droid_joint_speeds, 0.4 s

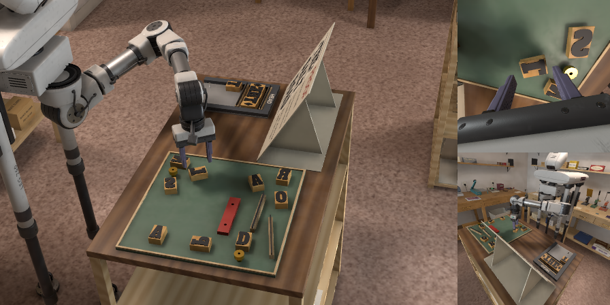R joints -63 102 80 124 75 91 -4, 631 -2 69, 1 0 -100, -85 -53 -1, 62. Torso joints 613. Base. Camera 1181 -1363 1226, -25 75 -61, 96 28 -5

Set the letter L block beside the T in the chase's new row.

[-0.01, -0.06, 0.09, 0.03, 0.09, -0.06, 0.03, 0.44, 0.000, 0.000, 0.000, 0.000]
